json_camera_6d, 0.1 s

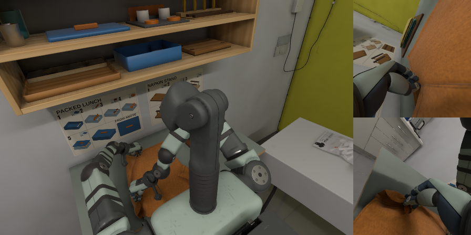R -168 351 829, -7 83 55, -100 -7 -1, 0, tips 13 33 106, 18 45 106, 4 43 107, -11 38 103. L -223 215 1116, 5 61 79, -76 54 -37, 4, tips 13 -31 104, 18 -47 106, 3 -48 105, -11 -48 102. Base. Camera 800, -6 -83 -55
{"right": {"position": [-0.168, 0.351, 0.829], "rotation": [-0.027, 0.548, -0.836, -0.997, -0.070, -0.014], "gripper": 0.000, "thumb": [0.013, 0.033, 0.106], "index": [0.018, 0.045, 0.106], "middle": [0.004, 0.043, 0.107], "ring": [-0.011, 0.038, 0.103]}, "left": {"position": [-0.223, 0.215, 1.116], "rotation": [0.651, 0.577, -0.492, -0.757, 0.540, -0.368], "gripper": 0.004, "thumb": [0.013, -0.031, 0.104], "index": [0.018, -0.047, 0.106], "middle": [0.003, -0.048, 0.105], "ring": [-0.011, -0.048, 0.102]}, "base": [0.000, 0.000, 0.000]}

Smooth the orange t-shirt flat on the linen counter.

{"right": {"position": [-0.153, 0.345, 0.837], "rotation": [-0.054, 0.546, -0.836, -0.998, -0.064, 0.022], "gripper": 0.000, "thumb": [0.015, 0.056, 0.099], "index": [0.017, 0.035, 0.103], "middle": [0.004, 0.035, 0.103], "ring": [-0.011, 0.039, 0.102]}, "left": {"position": [-0.223, 0.215, 1.116], "rotation": [0.651, 0.577, -0.492, -0.757, 0.540, -0.368], "gripper": 0.005, "thumb": [0.013, -0.030, 0.104], "index": [0.018, -0.048, 0.106], "middle": [0.003, -0.048, 0.105], "ring": [-0.011, -0.048, 0.102]}, "base": [0.000, 0.000, 0.000]}
